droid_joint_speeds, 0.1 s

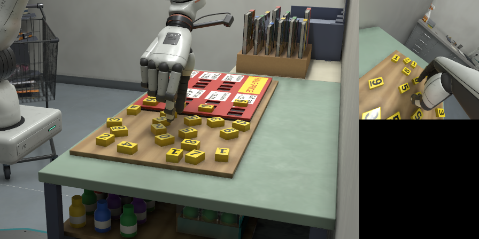R joints -3 21 89 -67 93 79, 637 -110 939, -1 -2 -100, -4 -100 2, 28, tips 21 32 176, 21 101 178, 9 61 105, -14 57 94, -30 55 85. Torso joints 396. Base. Camera 949 -1244 1319, -24 91 -33, 96 26 2

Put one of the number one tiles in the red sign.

[0.48, 0.27, -0.32, 0.07, -0.32, -0.26, 0.80, 0.000, 0.000, 0.000, 0.000, 0.000, 0.000, 0.000, 0.000, 0.000, 0.000, 0.000, 0.000, 0.000, 0.000, 0.000, 0.000, 0.000, 0.000, 0.00]
